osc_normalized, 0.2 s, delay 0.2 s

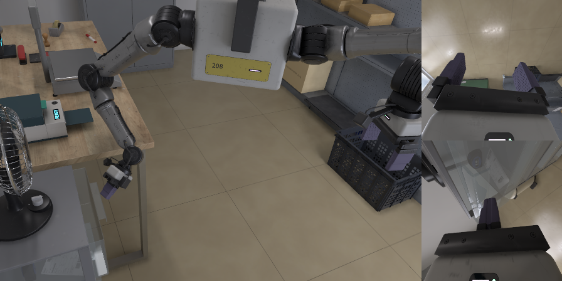R 268 -417 181, 65 -44 -62, -51 35 -79, 0. L 497 332 714, 0 0 -100, -96 -27 0, 94. Base. Camera 1136 -33 1169, -79 -2 -61, -10 99 9

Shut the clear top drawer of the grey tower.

[0.044, -0.072, -0.005, 0.000, 0.000, 0.000, 1.00, 0.000, 0.000, 0.000, 0.000, 0.000, 0.000, -1.00, 0.000, 0.000, 0.000]
